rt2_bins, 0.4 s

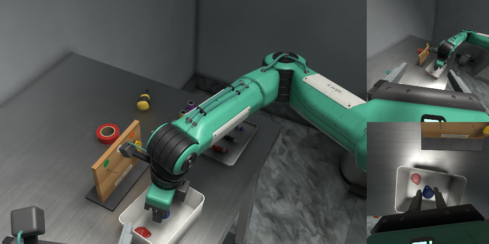R 524 -225 65, 15 -2 -99, -1 -100 2, 31. L 544 8 345, 22 -86 -45, -97 -20 -10, 110. Camera 330 257 823, 21 -69 -69, -96 -29 0

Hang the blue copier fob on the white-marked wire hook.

0 141 115 161 126 78 118 203 128 128 128 128 128 128 0
